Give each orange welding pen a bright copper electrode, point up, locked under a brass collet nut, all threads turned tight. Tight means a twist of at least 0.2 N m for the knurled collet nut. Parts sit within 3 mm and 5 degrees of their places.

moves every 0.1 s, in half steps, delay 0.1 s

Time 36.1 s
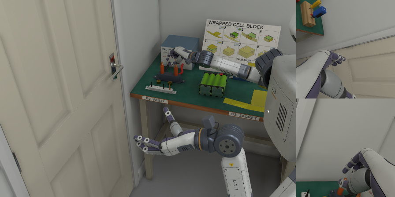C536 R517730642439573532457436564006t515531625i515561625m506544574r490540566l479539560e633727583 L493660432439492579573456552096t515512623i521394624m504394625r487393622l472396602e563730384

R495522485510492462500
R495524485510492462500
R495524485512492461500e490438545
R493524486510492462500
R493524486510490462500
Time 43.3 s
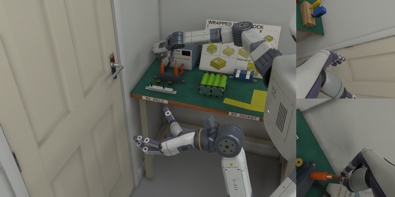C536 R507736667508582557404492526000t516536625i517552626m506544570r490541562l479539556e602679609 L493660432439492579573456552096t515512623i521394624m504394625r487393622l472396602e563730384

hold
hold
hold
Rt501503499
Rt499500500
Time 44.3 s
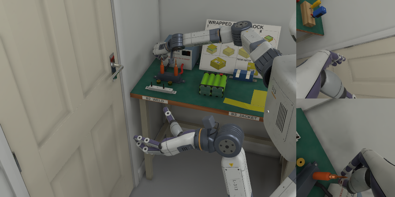C536 R507738667508582557404492526004t515531625i516557627m506544570r490541562l479539556e602678609 L493660432439492579573456552096t515512623i521394624m504394625r487393622l472396602e563730384

Rt500503500i500499499m500500502r500500502l500500502
R500488500t500504500m500500501r500500502
R500468500m500500501
R504448494498502501500
R508438485496502500500
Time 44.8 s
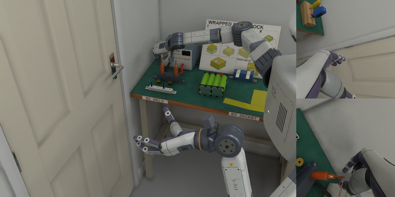C536 R507735667508582557404492526007t515531624i515563626m506543573r491541565l479539559e602679609 L493660432439492579573456552096t515512623i521394624m504394625r487393622l472396602e563730384

R516448477492504502500e526520499
R518462469492506502500
R518480473494506501500
R511492486
hold
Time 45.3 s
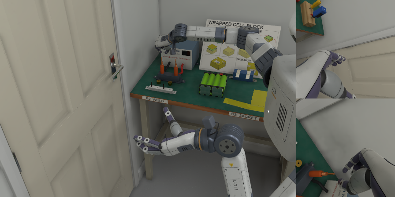C536 R510724661509585552405492530007t515532624i515563626m506544574r491541565l479539559e608684608 L493660431439492579573456552096t515512623i521394624m504394625r487393622l472396602e563730384

hold
hold
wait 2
R499502498498500501500
hold
hold
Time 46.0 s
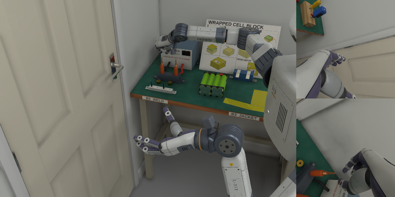C536 R511724660509586551405492530007t515532624i515563626m506544574r491541565l479539559e609685608 L493660432439492579573456552096t515512623i521394624m504394625r487393622l472396602e563730384

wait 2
Rt499495501i500506501m500500504
Rt499482502i501519502m499501519
Rt499468501i503532501m497528544
Rt501466498i506533497m498551544
Rt501474497i506523496m501557526
Ri505510497m502533505
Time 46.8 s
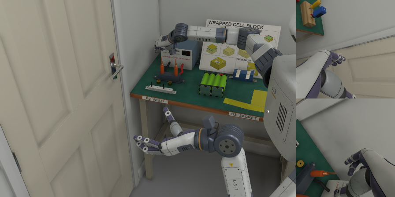C536 R511724660509586551405492530066t515501626i519596627m504569619r491541565l479539559e609685608 L493660432439492579573456552096t515512623i521394624m504394625r487393622l472396602e563730384

Rm502516499
hold
hold
hold
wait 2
R502518495496504500500t500513501i500494500m500491500
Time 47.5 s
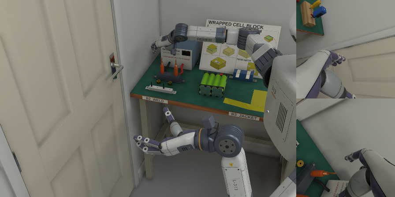C536 R511724660509586551405492530096t515488623i523602625m506607625r491541565l479539559e609685608 L493660432439492579573456552096t515512623i521394624m504394625r487393622l472396602e563730384

R508540489489508501500t500517501i500490500m500487500
R512566483484512503500t500514500i500490499m500487500
R516584479478514506500t500513500i501491499m500487500
R519596475474516506500t500514500i501488500m500488500e508508498
R521600474471518505500t500514500i500487500m500488500
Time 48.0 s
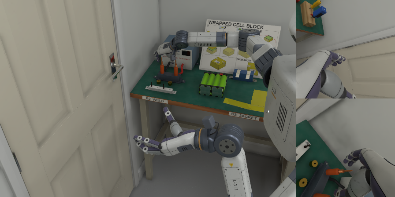C536 R513738656511591539408494539064t515509624i524588625m506588625r491541565l479539559e610687608 L493660432439492579573456552096t515512623i521394624m504394625r487393622l472396602e563730384

R519596475473518504500t500504500i500487500m500488500
R516584479478516504500t500502500i500495500m500495500
R512566483482512504500t500502500i500496500m500495500
R510546489488508503500
R505524493495504503500t499500500i500499500m500499500
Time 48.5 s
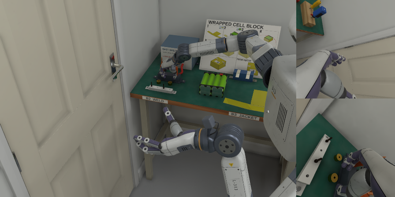C536 R517759650511598519414500552041t515519624i524574625m506575625r491541565l479539559e609688607 L493660432439492579573456552096t515512623i521394624m504394625r487393622l472396602e563730384

Rt500502500i500498500m500499500r500500499l500500499
Rt500501500i500499500r500499500l500500501
Rt500503500i500499500m500498500r500500499l500500499
Rt500501500i500501500m500499500r500500501l500500501
R498506501
R498520501498498501500m500501500
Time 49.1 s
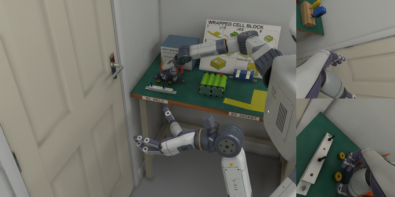C536 R518762649511598517415500552036t515521624i524573625m506572625r491540565l478539559e610689607 L493660432439492579573456552096t515512623i521394624m504394625r487393622l472396602e563730384

R498530501e487490502
R501532502
R501522502
R500510500
hold
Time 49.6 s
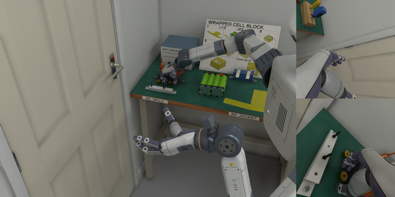C536 R518768650510598517414500552037t515521624i524573625m506573625r491540566l478539560e607688607 L493660432439492579573456552096t515512623i521394624m504394625r487393622l472396602e563730384

hold
Rt500504500i500495500m500496500
hold
Rt500504500i500495500m500496500
Rt500504500i500495500m500496500
Ri500495500m500496500
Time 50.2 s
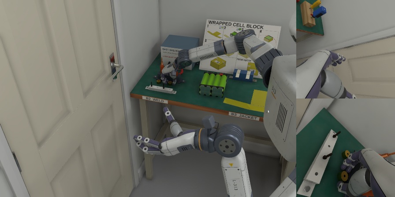C536 R518768650510598517414500552029t515525624i524568625m506569625r491540566l478539560e607688607 L493660432439492579573456552096t515512623i521394624m504394625r487393622l472396602e563730384

Rt500504500i500495500m500496500
Rt500504500i500495500m500496500
Rt500501500i500495500m500496500
Rt500499500i499500500m500495500
Rt500503499i499498499m500499499
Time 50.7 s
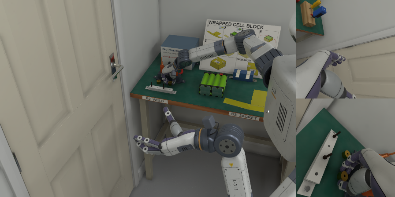C536 R518768650510598517414500552020t515528625i524562626m506564625r491540566l478539560e607688607 L493660431439492579573456552096t515512623i521394624m504394625r487393622l472396602e563730384

Rt501509498i499497499m500499499r499500499l501500498
Rt501511498i500496499m500499499r499500497
Rt500509498m500498499r500500497l501500497
Ri499495499m500497499r500500497
Rr500500497l501500497
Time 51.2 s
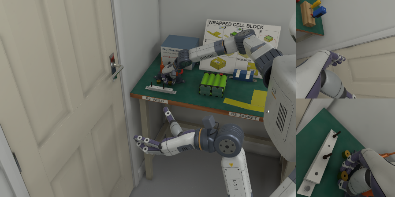C536 R518768650510598517414500552018t516529624i524562626m506563625r490540564l479539558e607688607 L493660432439492579573456552096t515512623i521394624m504394625r487393622l472396602e563730384

Rt501508498m500496498r500500497
Rr500500497l500500498
R500498500t501509498i499494498r500501497l500500498
R500482500m500496499l500500498
R500462500r500501498l500501498
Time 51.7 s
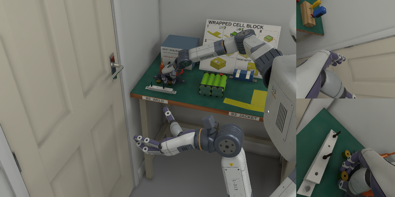C536 R518768650510598517414500552018t515529624i523562626m506563625r490540560l479539554e607688607 L493660432439492579573456552096t515512623i521394624m504394625r487393622l472396602e563730384

R500438500r500501498
R501420502l500501499
R504406505r499501499l500501499
R508402507499498498500t501510497m500495498r499501499
R512400512t501511497r500501499l500501499
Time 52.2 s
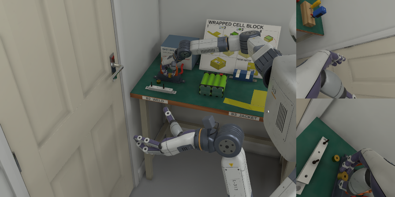C536 R518752650510598517414500552017t515530624i523560625m506563625r490542556l478541551e612689607 L493660432439492579573456552096t515512623i521394624m504394625r487393622l472396602e563730384

R515398517499496498500e511498499
R519400522500494500500e509496500
R523410524500492500500e507494501
R531452532500492500500e510508497
R534496534500492500500e513514496
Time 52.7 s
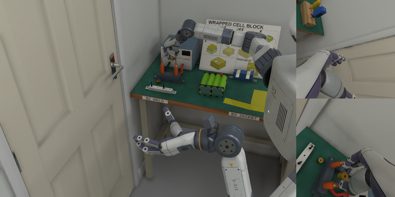C536 R522727654509598517412500548017t515530624i523561625m506563625r490543556l478542551e616690607 L493660431439492579573456552096t515512623i521394624m504394625r487393622l472396602e563730384

R524526526500494500500
R511530513
R501520502
hold
hold
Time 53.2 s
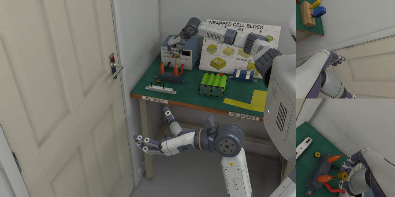C536 R527730660509598517410500544017t515530624i523561625m506563625r490543556l478542551e618692606 L493660432439492579573456552096t515512623i521394624m504394625r487393622l472396602e563730384

hold
hold
R498502496
R499506494499498498500
R500514496
R501520497
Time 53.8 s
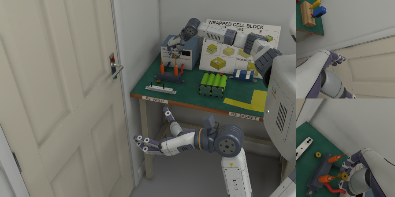C536 R527730659509598517410500544017t515530624i523561625m506563625r490543556l478542551e618692606 L493660432439492579573456552096t515512623i521394624m504394625r487393622l472396602e563730384

R500524500
R500526500
R500526500
R500524500
R500520500
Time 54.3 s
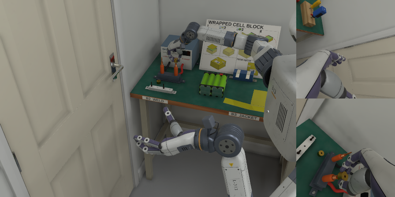C536 R527736659509598517410501544017t515530624i523561625m506563625r490543556l478542551e618694605 L493660432439492579573456552096t515512623i521394624m504394625r487393622l472396602e563730384

R500516500
R500512500
R500508500501502502500
R500504500501512502500
R498502501500522500500
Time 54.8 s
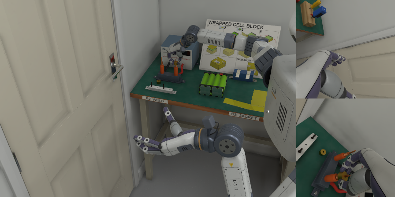C536 R527740659509598517410501544017t515530624i523561625m506563625r490543556l478542551e618694605 L493660432439492579573456552096t515512623i521394624m504394625r487393622l472396602e563730384

R499502503500532500500e487488506
R499502503502538499500
R499502503502540499500
R499502503499538498500t502508498i500497499
R499502503500524500500t501503500i500499500m500498500
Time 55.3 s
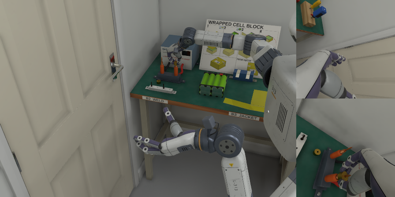C536 R527740659513598515423500563017t515530624i523560625m506563625r490543556l478542551e616692606 L493660431439492579573456552096t515512623i521394624m504394625r487393622l472396602e563730384

R501502502500510500500t500499500i500501500m500501500
Rt500497500i500503500m500503500
Rt500495500i500505500m500505500
Rt500491500i500513500m500510500r500500503l500498504
Rt500494500m500507500r500499503l500499503
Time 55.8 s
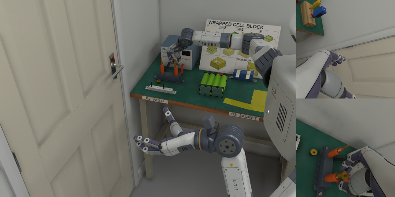C536 R527741659515598513432500574024t515526624i524564625m506566625r490543556l478542551e614691606 L493660431439492579573456552096t515512623i521394624m504394625r487393622l472396602e563730384

Ri500506500r500498507l501498505
Rr500499504l501499503
Ri500499500r500500504
Rr500500502l500500502
Rr500500502
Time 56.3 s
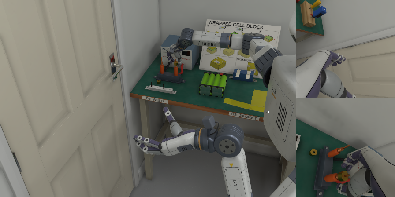C536 R527741659515598513432500574038t515520624i524573626m507573625r490541563l479539556e614691606 L493660432439492579573456552096t515512623i521394624m504394625r487393622l472396602e563730384

Rr500500502l500500502
hold
Rr500499501l501500501
Rr500499501l501500501
R496500495
R490504489496496502500
R495506480495494504500
R511504472495492504500
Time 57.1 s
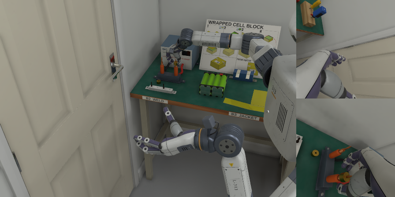C536 R525741657514598512431501573038t515520624i524573626m506573625r490540566l479539559e614691606 L493660431439492579573456552096t515512623i521394624m504394625r487393622l472396602e563730384

R526500481495492504500
R531496505495492503500e531516491
R535496526495492503500m499495499e524506495
R537496535495492503500m499491499e522508494
R522498532495494503500m499490498
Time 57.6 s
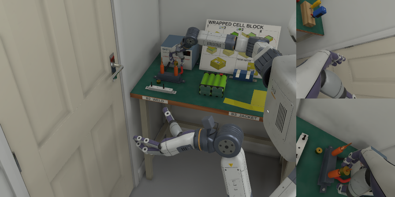C536 R530740657509599509426501567042t515520624i525578626m506578626r490540566l479539559e620695605 L493660431439492579573456552096t515512623i521394624m504394625r487393622l472396602e563730384

R491502522495494503500i498492499m500496499
R465504501497492504500i498491499m500501500
R457504481497492504500i499494499
R477504467497492504500i500499500
R505500464495492504500i500502500
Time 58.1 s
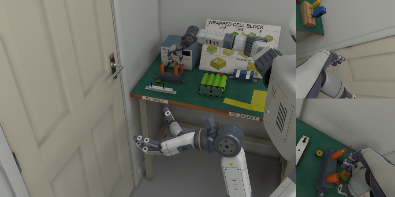C536 R527741659507600506422501563036t515520624i523571625m506572625r490540566l479539559e618694605 L493660432439492579573456552096t515512623i521394624m504394625r487393622l472396602e563730384

R529500482495494504500
R532498511495494504500
R531500532495492503500
R533500540495492503500m499491498
R517502534495494503500m499491498
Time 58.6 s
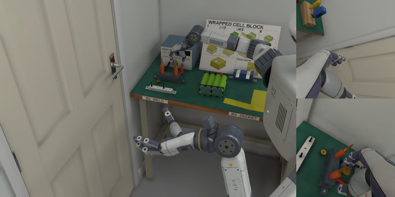C536 R531741658502600503417500556042t515521624i525578626m506577626r490540566l479539559e622698603 L493660431439492579573456552096t515512623i521394624m504394625r487393622l472396602e563730384

R488502521495494503500i499493500
R465502497496494502500i499491500m500501501e474478510
R461500474
R480500463i500499500
R508498465i500502500
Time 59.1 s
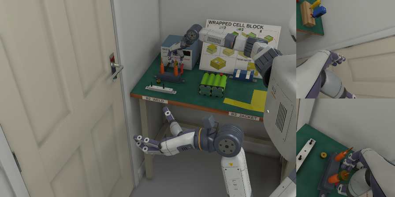C536 R526741658501600500415501553036t515520624i524571626m506572625r490540566l479539559e618696605 L493660432439492579573456552096t515512623i521394624m504394625r487393622l472396602e563730384

R528500484
R531500509
R528502531
R528504540m499491498
R515502535m500491497
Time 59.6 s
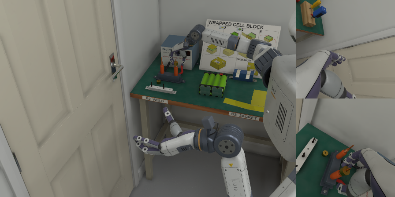C536 R531741658500600500415500552042t515521624i525578626m506577626r490540566l479539559e622698603 L493660431439492579573456552096t515512623i521394624m504394625r487393622l472396602e563730384

R487502520i498493499m500496499
R464502495i498491499m500501500
R459500471i499495499m500502501
R479500461i501500500
R509500464i501502500
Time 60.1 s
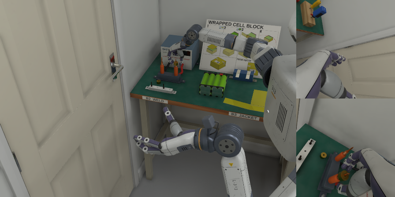C536 R526741658501600500415501553036t515520624i523571625m506572625r490540566l479539559e618696605 L493660432439492579573456552096t515512623i521394624m504394625r487393622l472396602e563730384

R529500486
R530500512
R528502531e508498498
R528502540m499491498e503494501
R516502532m499491498e493492503
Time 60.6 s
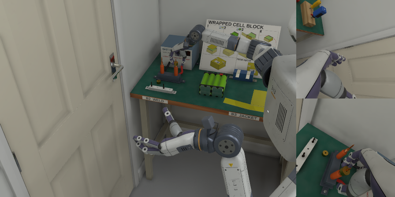C536 R531741658500600500415500552042t515521624i525577626m507577626r490540566l479539559e622699603 L493660431439492579573456552096t515512623i521394624m504394625r487393622l472396602e563730384

R487502520i498493500e478486509
R464502495i498491499m500501500e473484509
R460500473e485490505
R479498461i500499500e505504497
R509500464i500502501e525514492
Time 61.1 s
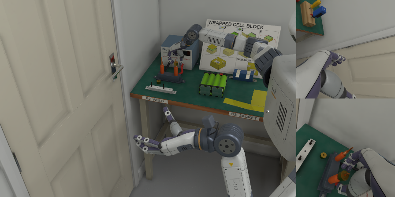C536 R526741658501600500415501553036t515520624i523571625m506572625r490540566l479539559e618696605 L493660432439492579573456552096t515512623i521394624m504394625r487393622l472396602e563730384

R529500486
R530500512i500501500
R528502531
R528504540m499491499
R516502532m499491499
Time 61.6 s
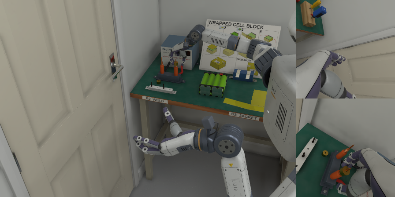C536 R531741658500600500415500552042t515521624i525578626m506577626r490540566l479539559e622698603 L493660431439492579573456552096t515512623i521394624m504394625r487393622l472396602e563730384

R487502520i498493499m500496499
R464502495500500500500i499491499m500501500
R460500473i499494499
R479500461i500499500
R508498465i500502500
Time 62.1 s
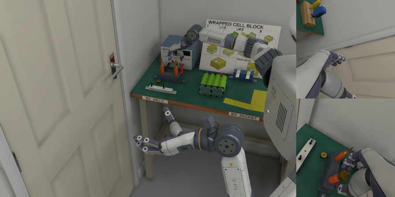C536 R526741658500600500415500553036t515520624i523571625m506573625r490540566l479539559e618697605 L493660432439492579573456552096t515512623i521394624m504394625r487393622l472396602e563730384

R528500484
R530500512e520504495
R528502531
R529504542m499491498
R516502532m500491498
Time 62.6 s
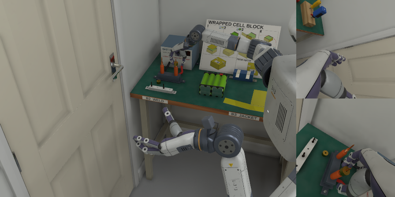C536 R531741658500600500415500552042t515521624i525578625m506577626r490540566l479539559e622698603 L493660431439492579573456552096t515512623i521394624m504394625r487393622l472396602e563730384

R487502520i499493500m500496499
R464500495i499491500m500501500
R460500473
R479500461i500499500
R509500464i500502500
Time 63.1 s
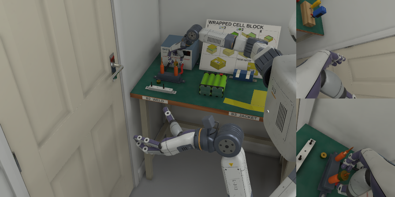C536 R526741658501600500415500553036t515520624i523571626m506572625r490540566l479539559e618696605 L493660432439492579573456552096t515512623i521394624m504394625r487393622l472396602e563730384

R528500484
R530500512
R528502531
R530504539m499491499
R516502532m499491499e494490505
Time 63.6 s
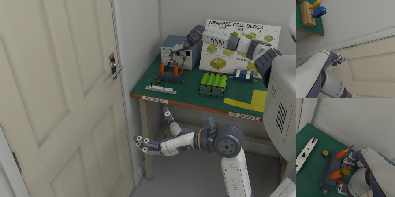C536 R531741658500600500415500552042t515521624i525578626m506577626r490540566l479539559e622699603 L493660431439492579573456552096t515512623i521394624m504394625r487393622l472396602e563730384

R487502520i498493499m500496499e478480510
R468504502i498491499m500501500
R468508489i499494499
R482508486i500499500
R494504492i501502500
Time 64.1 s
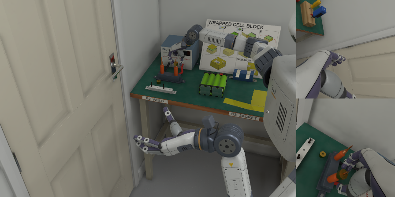C536 R528742660501600500415501553036t515520624i523571625m506572625r490540566l479539559e618696605 L493660432439492579573456552096t515512623i521394624m504394625r487393622l472396602e563730384

hold
hold
R500500500
R499500498
R495496489
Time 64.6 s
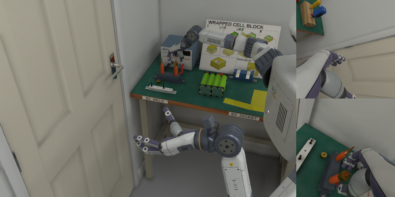C536 R527743659500600500415500553037t515521624i524573625m506573625r490540566l479539559e618696605 L493660432439492579573456552096t515512623i521394624m504394625r487393622l472396602e563730384

R493494481
R505494473
R522498476
R530500499
R530500521
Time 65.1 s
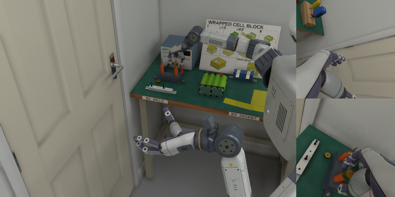C536 R528741655500600500415500553040t515521624i524573625m506578626r490540566l479539559e621698604 L493660431439492579573456552096t515512623i521394624m504394625r487393622l472396602e563730384

R529502537m500493499
R525502539m499491498
R502502528i498495500m500492498
R473502509i498491500m500499500
R458500482i499492499e479482508
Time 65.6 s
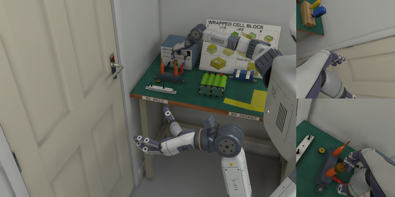C536 R532742662500600500415500553038t515520624i524575626m506571625r490540566l479539559e621698604 L493660432439492579574456552096t515512623i521394624m504394625r487393622l472396602e563730384

R467500465i500498500m500502501e495488504
R494500461i500501500
R519500471i500502500m500501500
R530500499
R529502524i500501500
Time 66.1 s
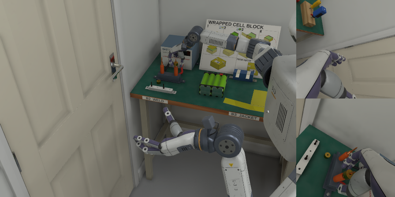C536 R528741655500600500415500553040t515521624i524572625m507578626r490540566l479539559e621698604 L493660431439492579573456552096t515512623i521394624m504394625r487393622l472396602e563730384

R529502537500500500500m499492498
R525502539m499491498
R502502528m499493498
R473502509i498491499m500499500
R458500482i499493499m500501501
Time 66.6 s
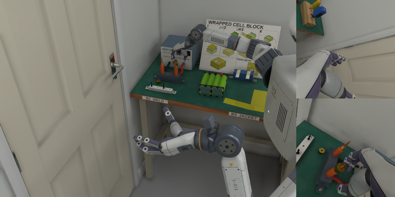C536 R532742661500600500415500553038t515520624i524575626m506571624r490540566l479539559e621698604 L493660432439492579574456552096t515512623i521394624m504394625r487393622l472396602e563730384

R466500466500500500500i500498500m500502501
R495500462i500501500
R522500472
R532500498
R528502522
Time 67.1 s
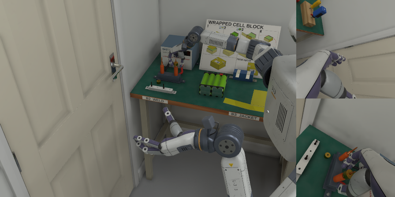C536 R529741655499600500415499552040t515520624i523572625m506578627r490540566l479539559e621699603 L493660431439492579573456552096t515512623i521394624m504394625r487393622l472396602e563730384

R529502537m500492498e503496501
R525502539m500490498e499492503
R502502528i499495500m500492498e486486507
R474502510i499491500m500499500
R459500484i499492499m500502500
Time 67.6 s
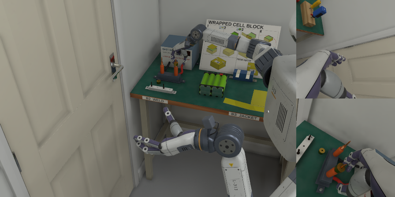C536 R532742661500600500415500552037t515520624i524576626m506570625r490540566l479539559e621698604 L493660432439492579574456552096t515512623i521394624m504394625r487393622l472396602e563730384

R467500465i500498500m500503501
R494500461i500501500
R522500472i500502500
R530500499
R528502522i500501500
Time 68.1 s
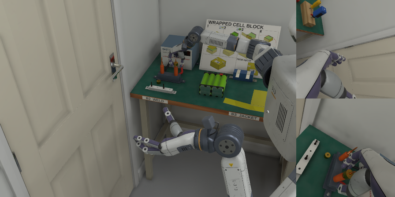C536 R529742655499600500415499552040t515521624i524572625m507579627r490540566l479539559e621698603 L493660431439492579573456552096t515512623i521394624m504394625r487393622l472396602e563730384

R527504538m499492498
R525502537m499490498
R502502528m499492498
R476502510i498492499m500499500
R461500483i499492499m500502500e479484508
